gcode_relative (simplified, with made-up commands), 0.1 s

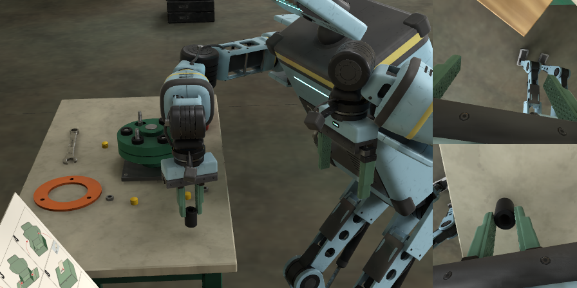R 538 100 68, 0 -1 -100, 99 -14 0, 26. L 361 394 250, 0 0 -100, 0 -100 0, 110. Base. Camera 993 1224 817, -38 -82 -44, -90 43 -2

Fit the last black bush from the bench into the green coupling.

T1 G91 G1 X-1.0 Y-20.4 Z9.1 A0.0 B0.0 C0.0 S21.5
